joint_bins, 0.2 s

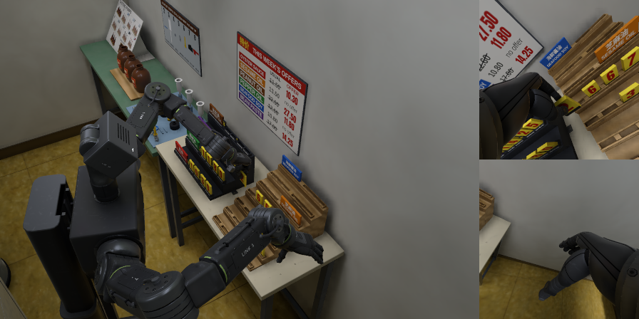R joints -28 134 41 109 97 -56 54, 528 -227 406, 0 0 -100, 100 0 0, 81, tips 13 -10 103, 18 89 104, 3 90 105, -11 90 102, -24 88 86. L joints 116 68 -128 125 50 -67 89, 487 301 204, 1 0 -100, -94 -35 -1, 0, tips 12 -30 104, 13 -47 106, 5 -37 59, -8 -34 52, -18 -34 47. Torso joints 742. Base. Camera 251 -849 1344, 14 73 -67, 98 -19 0

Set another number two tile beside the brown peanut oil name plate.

128 128 128 128 128 128 128 255 128 128 128 128 128 128 128 128 128 128 128 128 128 128 128 130 154 137 115 139 135 87 0 128 128 128 128 128 128 128 128 128 128 128 128 128 128 128 128 128 128 128
